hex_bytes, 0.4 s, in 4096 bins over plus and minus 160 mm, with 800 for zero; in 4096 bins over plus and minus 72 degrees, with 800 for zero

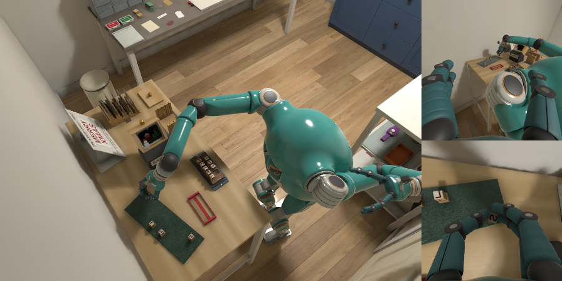R -318 1164 497, -54 82 -19, -61 -22 76, 7, tips 0 -12 145, 12 8 144, -12 16 147. L 474 935 405, -100 9 -1, -1 2 100, 126, tips 0 75 145, 12 -74 147, -12 -74 147. Base. Camera 1245, -3 84 55, 100 3 0

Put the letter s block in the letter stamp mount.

51A6F452D93A83F560FFF800800800800800800800800800800800800800800800000800800800800800800800800800800800800
